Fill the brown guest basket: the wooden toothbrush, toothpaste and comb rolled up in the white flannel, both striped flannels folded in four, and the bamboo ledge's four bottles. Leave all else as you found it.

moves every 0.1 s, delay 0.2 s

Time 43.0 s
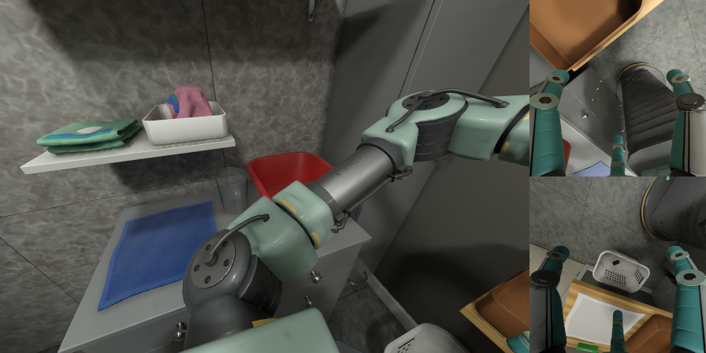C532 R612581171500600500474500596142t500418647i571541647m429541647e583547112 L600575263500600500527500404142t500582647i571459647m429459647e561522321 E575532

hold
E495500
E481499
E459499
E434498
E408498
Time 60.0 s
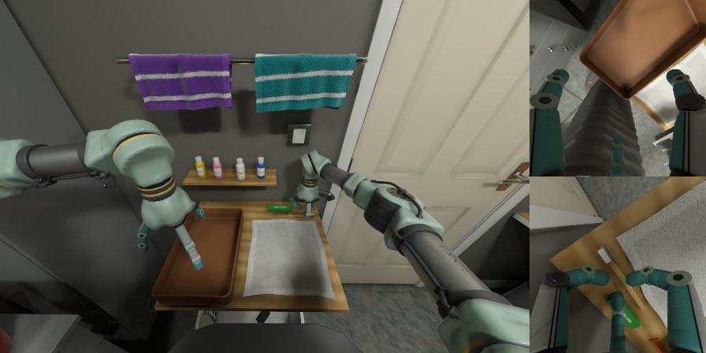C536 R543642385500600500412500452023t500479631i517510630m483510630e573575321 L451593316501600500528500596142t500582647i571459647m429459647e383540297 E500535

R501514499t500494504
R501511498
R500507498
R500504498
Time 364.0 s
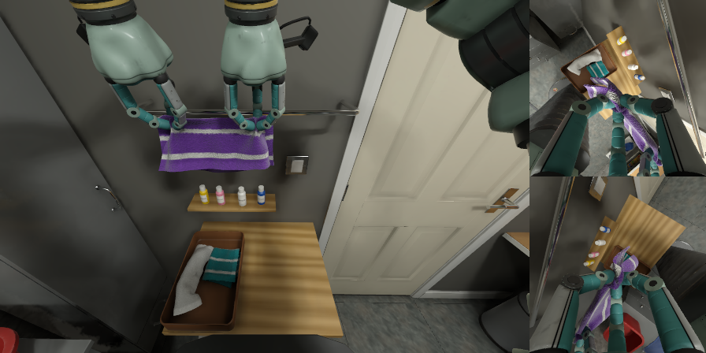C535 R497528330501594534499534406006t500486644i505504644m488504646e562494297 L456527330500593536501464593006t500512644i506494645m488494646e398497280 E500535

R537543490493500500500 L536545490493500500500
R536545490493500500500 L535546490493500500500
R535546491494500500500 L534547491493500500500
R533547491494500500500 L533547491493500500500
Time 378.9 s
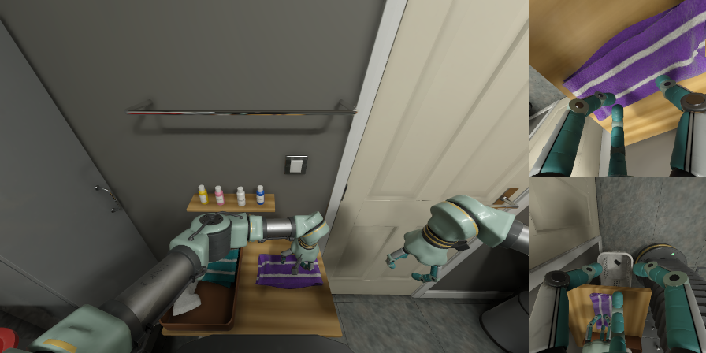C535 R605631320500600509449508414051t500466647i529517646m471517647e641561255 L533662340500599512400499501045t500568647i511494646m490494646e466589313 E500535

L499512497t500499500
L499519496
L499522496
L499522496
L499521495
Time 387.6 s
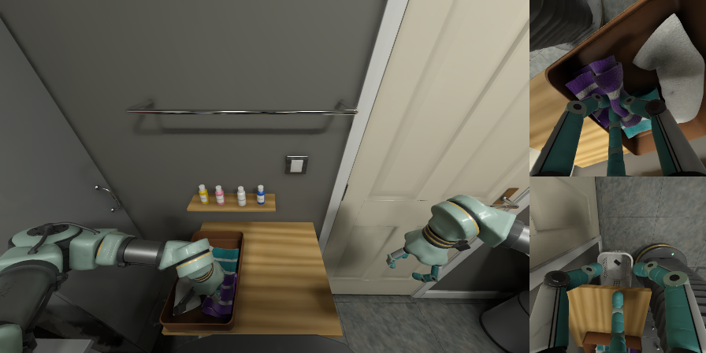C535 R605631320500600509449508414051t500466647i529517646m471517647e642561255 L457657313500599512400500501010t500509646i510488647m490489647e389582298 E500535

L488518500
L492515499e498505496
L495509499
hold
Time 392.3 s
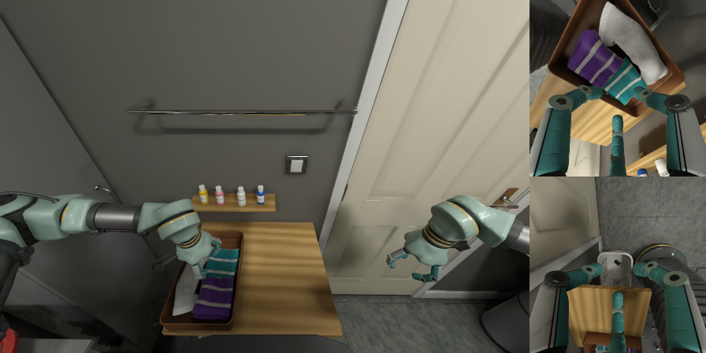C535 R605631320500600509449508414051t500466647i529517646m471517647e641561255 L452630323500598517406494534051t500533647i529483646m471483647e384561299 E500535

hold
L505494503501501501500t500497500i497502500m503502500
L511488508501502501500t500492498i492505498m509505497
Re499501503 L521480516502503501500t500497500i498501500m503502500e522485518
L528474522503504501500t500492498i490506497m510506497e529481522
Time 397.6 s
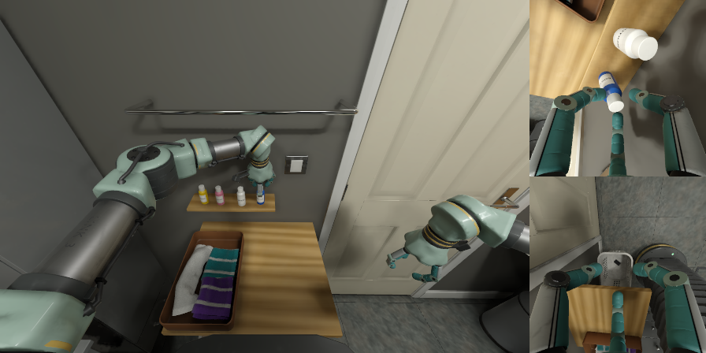C535 R605631320500600509449508414051t500466647i529517646m471517647e641561255 L495609386500595531414484548037t500526647i523487647m477487646e441549321 E500535

Lt500494500i496503500m504502500
Lt500495500i496503500m504503500
Lt500495500i496503500m504503500
Lt500494500i495502500m504503500
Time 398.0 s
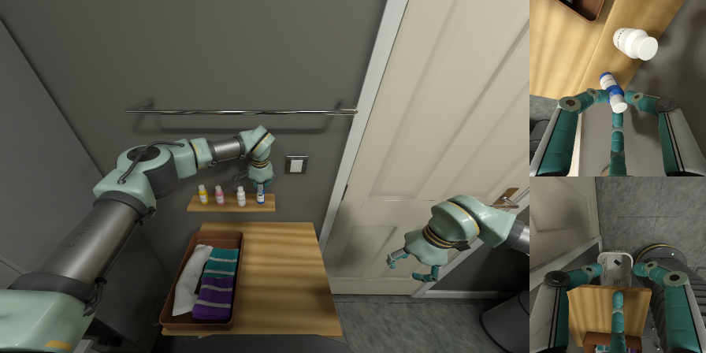C535 R605631320500600509449508414051t500466647i529517646m471517647e641561255 L495609386500595531414484548026t500519647i519489647m481489646e441549321 E500535

Lt500498499i498501499m502501499
Lt500495497i494503497m506503497
Lt500492495i490506494m510506494
hold
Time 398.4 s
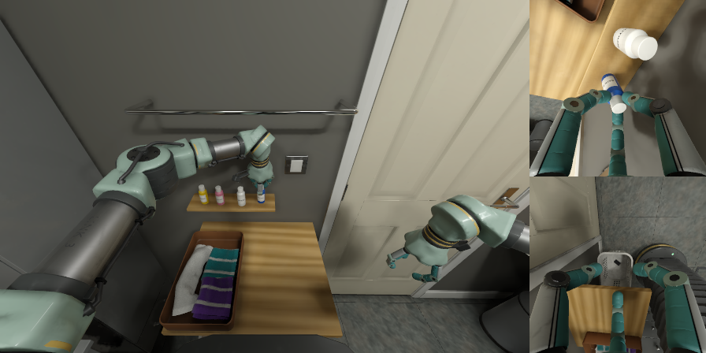C535 R605631320500600509449508414051t500466647i529517646m471517647e641561255 L495609386500595531414484548021t500516648i517490648m483490647e441549321 E500535

Lt500495497i495504497m507505496
Lt500495498i495503498
hold
hold
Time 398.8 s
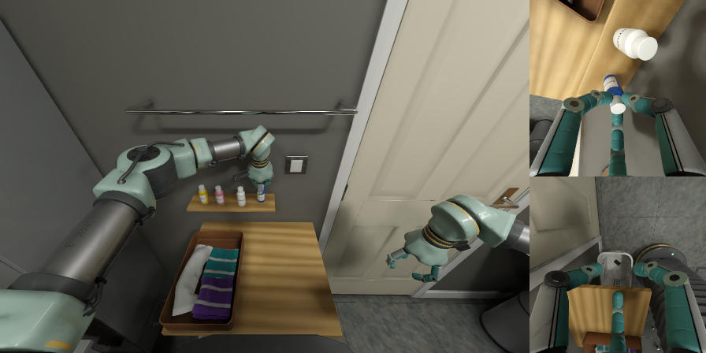C535 R605631320500600509449508414051t500466647i529517646m471517647e641561255 L495609386500595531414484548017t500515646i515492645m484490646e441549321 E500535

L499497498
L499495497
L499493492
L498492485
L498493473
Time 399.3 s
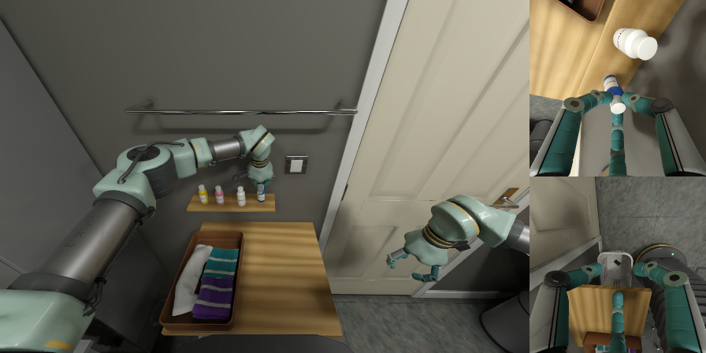C535 R605631320500600509449508414051t500466647i529517646m471517647e641561255 L495609386500595531414484548018t500515646i515492646m484490646e441549321 E500535

L498495462
L496497456
L495500456
L492504460i495502498m506506497
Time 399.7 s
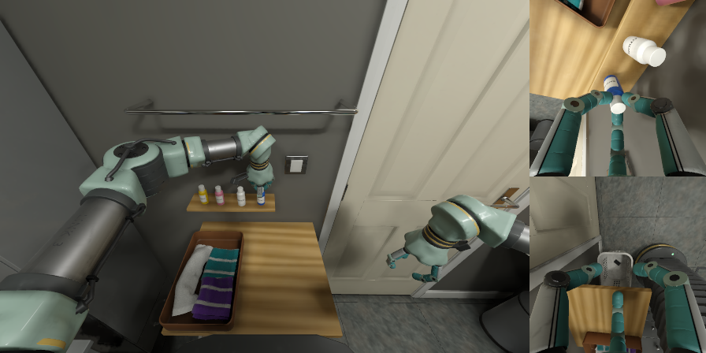C535 R605631320500600509449508414051t500466647i529517646m471517647e641561255 L495607378500595531414484548018t500515646i515492646m484490646e437547320 E500535

L489507465
L489508472
L490507478
L493504485
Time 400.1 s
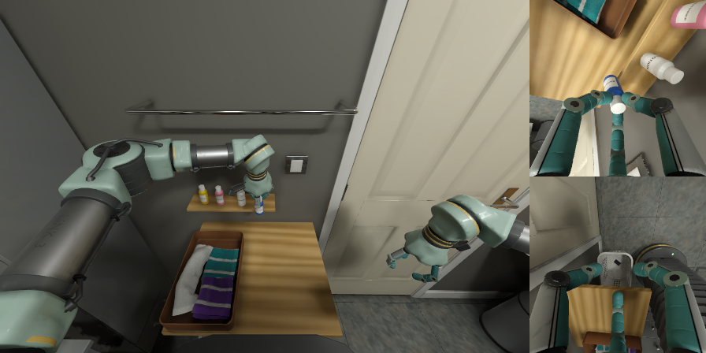C535 R605631320500600509449508414051t500466647i529517646m471517647e641561255 L493609367500595531414484548018t500515646i515492646m484491646e429546320 E500535

hold
hold
hold
L499499499
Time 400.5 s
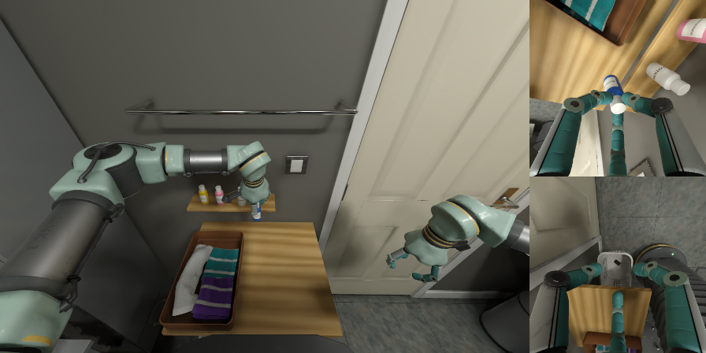C535 R605631320500600509449508414051t500466647i529517646m471517647e641561255 L491610362500595531414484548018t500515646i514492646m484491646e425546319 E500535

hold
L498500499
L493503496499500500500
L487508493i497502498m507506496
L478517490498500500500
L471524488497500500500
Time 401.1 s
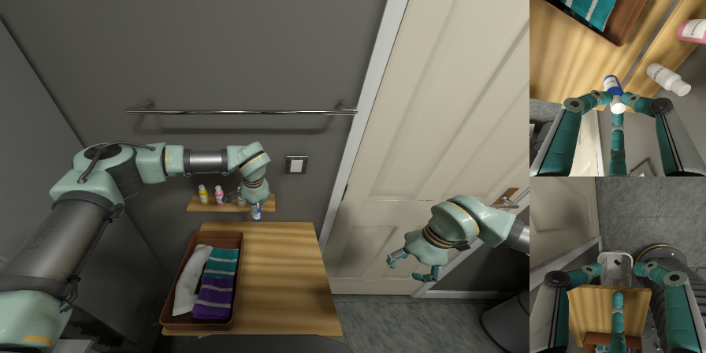C535 R605631320500600509449508414051t500466647i529517646m471517647e641561255 L491611362500595531414484548018t500515646i514492646m484491646e425547319 E500535

L467530489496500499500
L466533491495500499500
L465536495496500500500
L466537499496500500500t499494497i497502499
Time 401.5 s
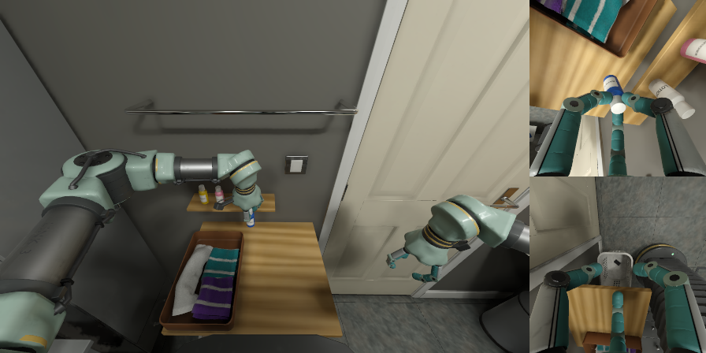C535 R605631320500600509449508414051t500466647i529517646m471517647e641561255 L483617360500596528414486549018t500515646i515492645m484491646e418551317 E500535

L468539502496500500500
L472540505496500500500
L478541509496500500500
L485541513497500500500
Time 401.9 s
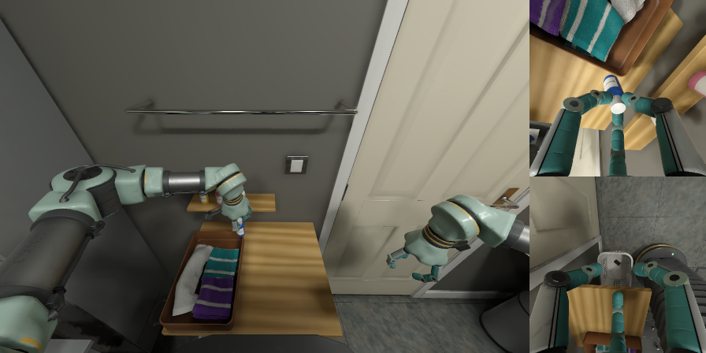C535 R605631320500600509449508414051t500466647i529517646m471517647e642561255 L474629359500597524414488549018t500515646i515492646m484491646e411558315 E500535

L491540514498500500500
L496538513
L498532509t499493497i496502499m508508496
L499525506500500500500t499493497m508507496
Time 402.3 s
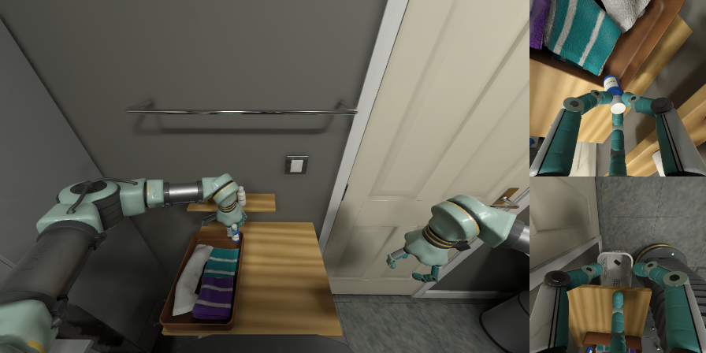C535 R605631320500600509449508414051t500466647i529517646m471517647e642561255 L468642362500598520414490550018t500515646i515492646m484491646e410566314 E500535

L499515502i497502499m507507496
L499507500t499494497
Lt499494497
hold
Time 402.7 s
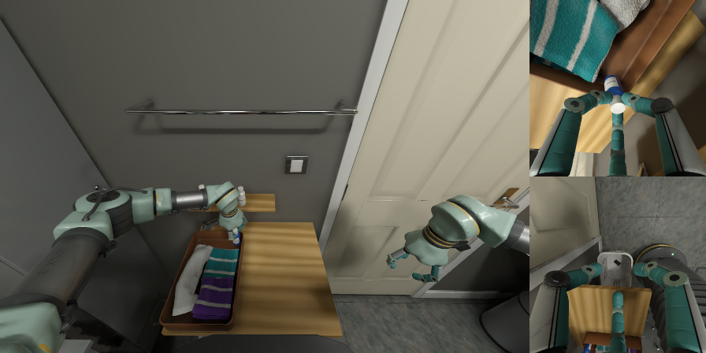C535 R605631320500600509449508414051t500466647i529517646m471517647e641561255 L468651365500598519414490550017t500515646i515492646m484491646e412572314 E500535

hold
L499501499
L499504500
L499506500
L499507500
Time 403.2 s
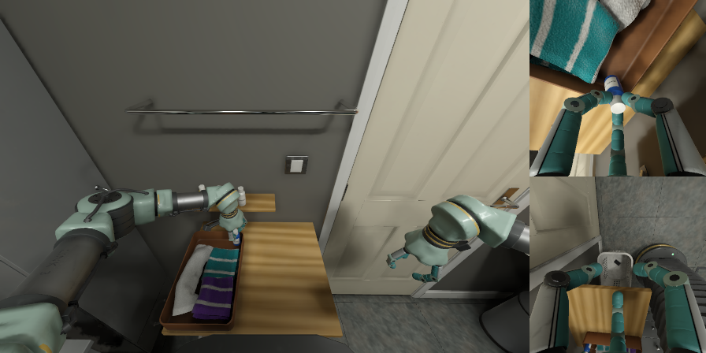C535 R605631320500600509449508414051t500466647i529517646m471517647e641561255 L468652365500598519414490550018t500515646i515492646m484491646e413573314 E500535

L499507500
L500507500
L500505499
hold
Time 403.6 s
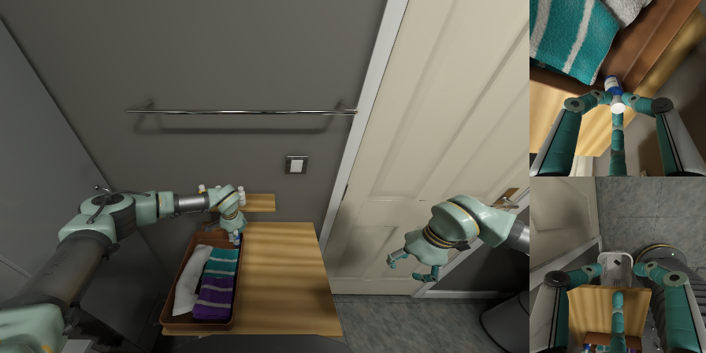C535 R605631320500600509449508414051t500466647i529517646m471517647e641561255 L468654366500598519414490550018t500515646i515492646m484491646e413574314 E500535

L499500499
hold
hold
L499499499
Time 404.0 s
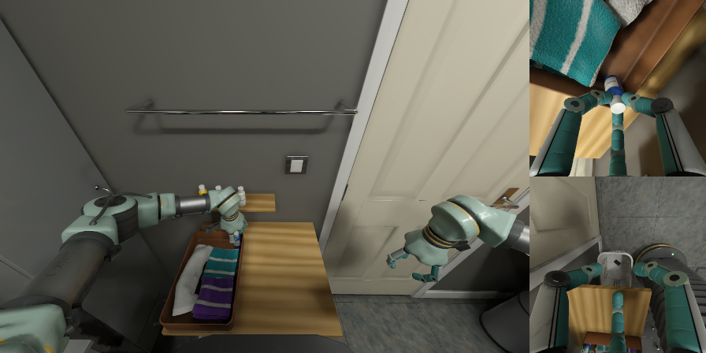C535 R605631320500600509449508414051t500466647i529517646m471517647e641561255 L468656366500598519414490550018t500515646i515492646m484491646e414576314 E500535

L499500499
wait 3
L499500498t500497499i498501499m504504498
Lt500499500i499500500m501500500
Lt500502500i501499500m499499500
Lt500503500i503498500m498499500
Lt500504500i504498500m497498500
Lt500509500i507496500m493496500
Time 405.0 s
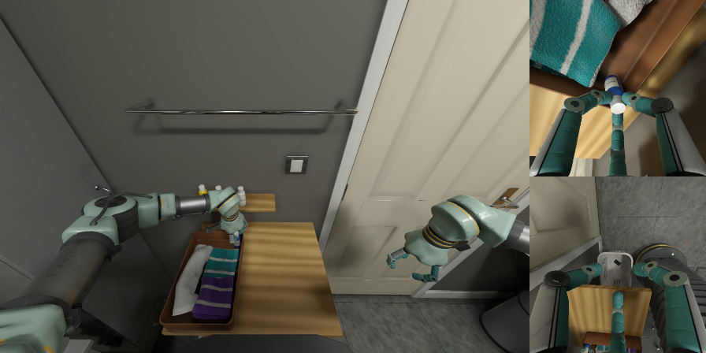C535 R605631320500600509449508414051t500466647i529517646m471517647e641561255 L468656366500598519414490550019t500516647i515492646m483490646e414576314 E500535

Lt500511500i508495500m491495500
L499498499i507496500m494497500
hold
Lm499499500
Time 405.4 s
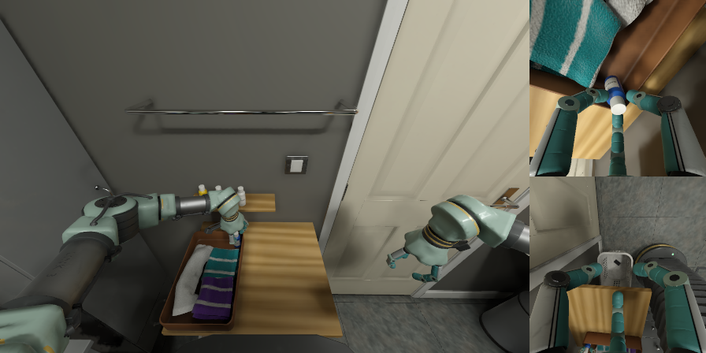C535 R605631320500600509449508414051t500466647i529517646m471517647e641561255 L468656366500598519414490550035t500525647i522488646m478487646e414576314 E500535

Lt500501500
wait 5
L499496497
L499493494
L499485491
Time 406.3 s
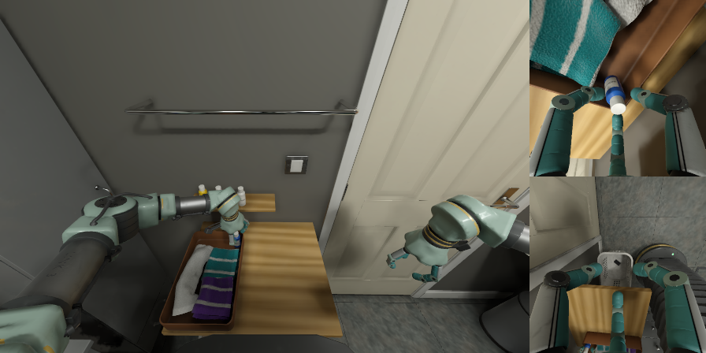C535 R605631320500600509449508414051t500466647i529517646m471517647e641561255 L468656366500598519414490550044t500530647i526485646m474485646e414576314 E500535

L499478488
L500467484502500500500
L501458481504500500500e486471499
L503450480505500500500
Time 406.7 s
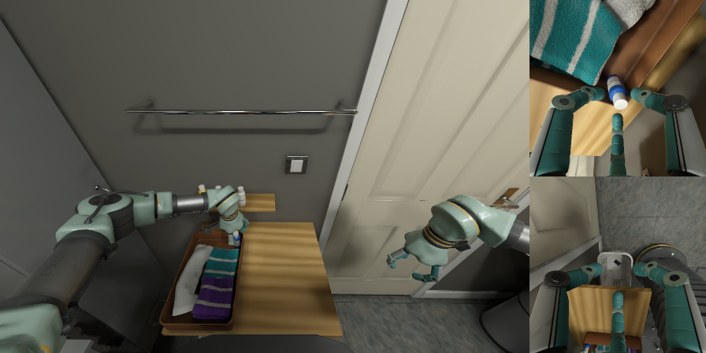C535 R605631320500600509449508414051t500466647i529517646m471517647e641561255 L468652364500598519414490550044t500530647i526485646m474485646e412574314 E500535

L503445482506500500500
L505442488505500500500
L506440495504500500500
L508439503504500500500
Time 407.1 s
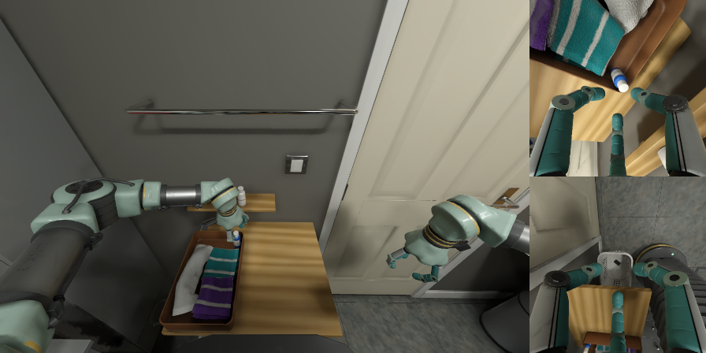C535 R605631320500600509449508414051t500466647i529517646m471517647e642561255 L469637358500597525414487549044t500530647i526485646m474485646e408564313 E500535

L509440508503500500500
L509447513503500500500
L508455517503500500500
L506466525
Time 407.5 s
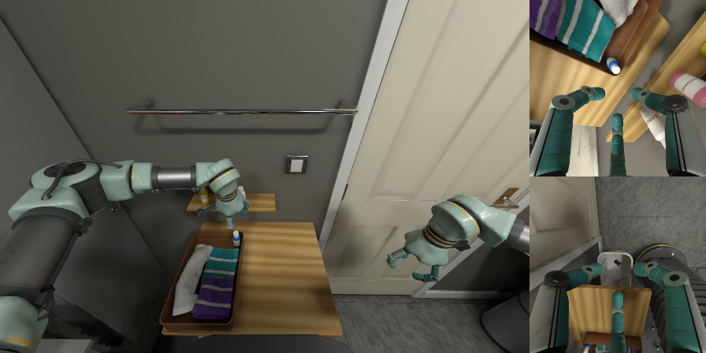C535 R605631320500600509449508414051t500466647i529517646m471517647e642561255 L472619359500596529414485549044t500530647i526485646m474485646e408553314 E500535

L504475532
L502483534
L501489530
L500494520
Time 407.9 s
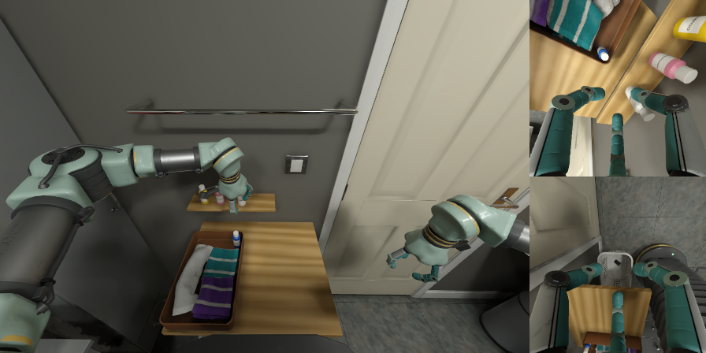C535 R605631320500600509449508414051t500466647i529517646m471517647e641561255 L474609367500595531414484548044t500530647i526485646m474485646e411547315 E500535

hold
hold
hold
hold
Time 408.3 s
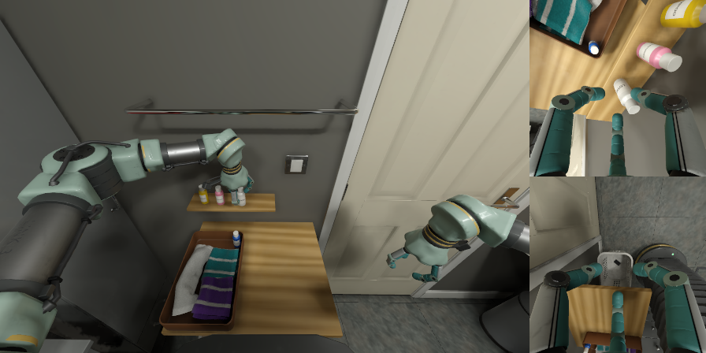C535 R605631320500600509449508414051t500466647i529517646m471517647e641561255 L474607374500595531414484548044t500530647i526485646m474485646e415546316 E500535

hold
L501499504
L502500509
L503501513
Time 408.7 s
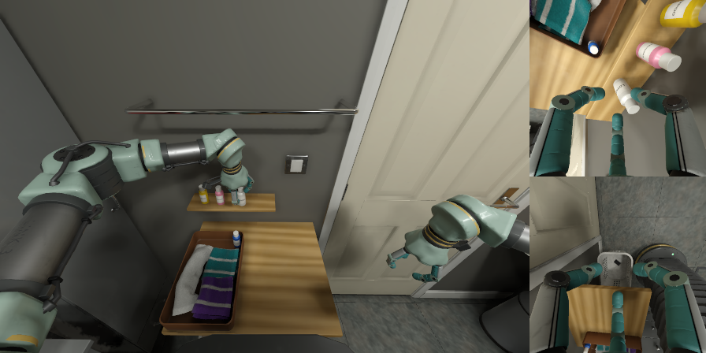C535 R605631320500600509449508414051t500466647i529517646m471517647e641561255 L474607374500595531414484548044t500530647i526485646m474485646e416546316 E500535

L502502515
L501502515
L500502515
L499502515
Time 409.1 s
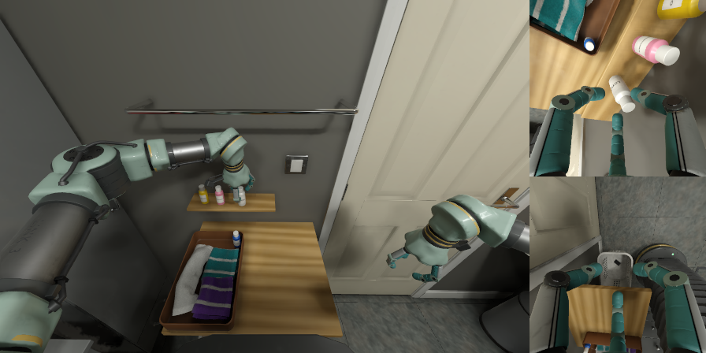C535 R605631320500600509449508414051t500466647i529517646m471517647e641561255 L475608378500595531414484548044t500530647i526485646m474485646e418547317 E500535

L499502514
L500501510
hold
hold
